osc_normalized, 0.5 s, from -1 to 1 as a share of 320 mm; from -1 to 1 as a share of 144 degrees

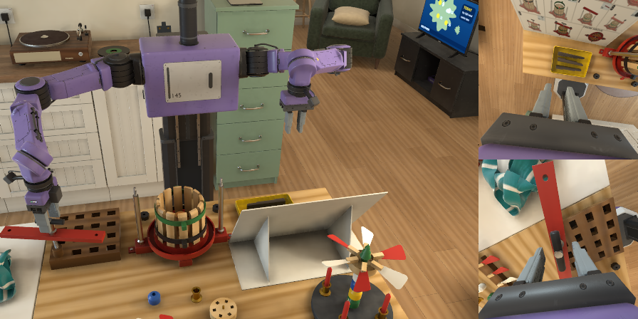R 531 -471 170, 0 0 -100, -96 28 0, 54. L 429 269 332, 0 -1 -100, -2 -100 1, 28. Base. Camera 1557 -207 1019, -80 22 -56, 24 97 3

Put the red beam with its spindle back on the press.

[-0.002, 0.001, -0.123, 0.000, 0.000, 0.000, -0.14, 0.000, 0.000, 0.000, 0.000, 0.000, 0.000, 0.40, 0.000, 0.000, 0.000]
